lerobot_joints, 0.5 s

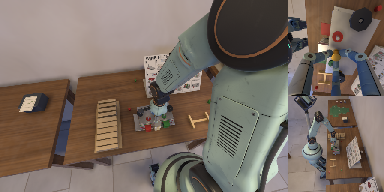R joints -14 16 139 -4 21 38, 306 79 138, 0 0 -100, 94 -34 0, 19, tips 0 -17 146, 15 9 146, -15 9 146. Torso joints 314. Base. Head -10 56. Camera 39 198 754, 55 -10 -83, -17 -98 0
{"j1.pos": -14.3, "j2.pos": 16.0, "j3.pos": 138.6, "j4.pos": -3.9, "j5.pos": 20.6, "j6.pos": 37.6, "grip.pos": 13, "thumb_x.pos": 0.0, "thumb_y.pos": -17.4, "thumb_z.pos": 145.8, "index_x.pos": 15.4, "index_y.pos": 8.9, "index_z.pos": 145.9, "middle_x.pos": -15.1, "middle_y.pos": 8.7, "middle_z.pos": 145.6, "t1.pos": 313.6, "forward.pos": 0.0, "left.pos": 0.0, "turn_left.pos": 0.0, "pan.pos": -10.0, "tilt.pos": 56.1}

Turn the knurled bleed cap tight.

{"j1.pos": -14.1, "j2.pos": 16.0, "j3.pos": 138.7, "j4.pos": -3.1, "j5.pos": 20.5, "j6.pos": 100.1, "grip.pos": 3, "thumb_x.pos": 0.0, "thumb_y.pos": -8.5, "thumb_z.pos": 140.8, "index_x.pos": 0.8, "index_y.pos": 3.3, "index_z.pos": 138.4, "middle_x.pos": -3.3, "middle_y.pos": 1.6, "middle_z.pos": 139.0, "t1.pos": 313.6, "forward.pos": 0.0, "left.pos": -0.1, "turn_left.pos": 0.0, "pan.pos": -10.0, "tilt.pos": 56.1}
